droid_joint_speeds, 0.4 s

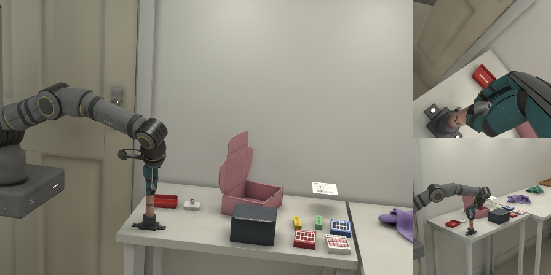R joints 24 55 13 49 22 92 -117, 547 -61 870, 0 0 -100, -17 99 0, 16, tips 14 25 104, 18 54 105, 3 53 105. Torso joints 458. Camera 1025 -1621 1428, -20 95 -24, 97 22 6

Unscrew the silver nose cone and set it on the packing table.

[0.08, -0.21, -0.01, 0.37, 0.14, -0.33, 0.21, 0.74, 0.003, -0.034, 0.008, 0.001, 0.024, 0.006, -0.001, 0.018, 0.004, 0.000]
